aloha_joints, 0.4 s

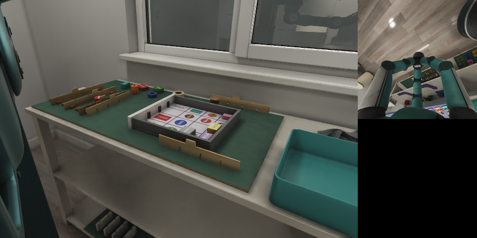R joints 28 78 42 -27 -84 -141, 639 -353 213, 9 -6 -99, -32 95 -8, 17, tips 0 -16 153, 14 8 152, -15 9 152. Torso joints 496. Base. Camera 361 -89 407, -40 81 -43, 89 45 1
[0.485, 1.362, 0.740, -0.472, -1.461, -2.463, 0.11, 0.000, -0.016, 0.153, 0.014, 0.008, 0.152, -0.015, 0.009, 0.152, 0.496, 0.000, 0.000, 0.000]

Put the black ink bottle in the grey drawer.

[0.485, 1.351, 0.775, -0.469, -1.480, -2.473, 0.01, 0.000, -0.013, 0.151, 0.009, 0.006, 0.150, -0.011, 0.005, 0.150, 0.496, -0.007, 0.000, -0.009]
